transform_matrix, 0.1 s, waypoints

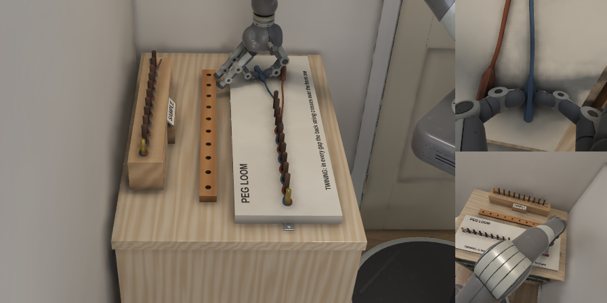R 664 95 829, 0 0 -100, 57 82 0, 13, tips 0 -21 157, 30 121 160, 0 15 160, -30 117 163. Base. Camera -327 1425 1862, 50 -60 -62, -76 -65 2
matrix: -0.824 0.566 -0.003 0.664 0.566 0.824 -0.002 0.095 0.001 -0.003 -1.000 0.829; gripper: 0.013; thumb: 0.000 -0.021 0.157; index: 0.030 0.121 0.160; middle: 0.000 0.015 0.160; ring: -0.030 0.117 0.163
base: 0.000 0.000 0.000

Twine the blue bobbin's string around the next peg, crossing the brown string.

matrix: -0.820 0.572 -0.003 0.661 0.572 0.820 -0.001 0.096 0.002 -0.003 -1.000 0.840; gripper: 0.000; thumb: 0.000 -0.019 0.157; index: 0.030 0.113 0.166; middle: 0.000 0.011 0.158; ring: -0.030 0.116 0.164
base: 0.000 0.000 0.001
